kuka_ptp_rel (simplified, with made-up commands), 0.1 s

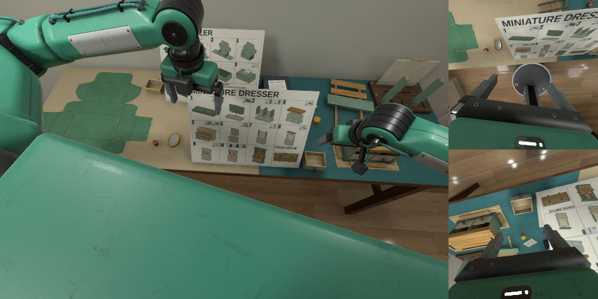R joints 66 54 -87 121 -126 73 59, 525 -212 192, 31 7 -95, -21 98 0, 90. L joints 74 51 -70 132 88 -102 78, 423 200 342, 0 0 -100, 0 -100 0, 110. Torso joints 742. Base. Camera 116 21 751, 44 15 -89, 32 -95 0

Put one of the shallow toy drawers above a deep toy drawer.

R: PTP_REL {A1 -1.17, A2 -0.28, A3 -0.41, A4 -0.92, A5 -1.29, A6 -1.06, A7 -0.02}
R: GRIP(97.9)
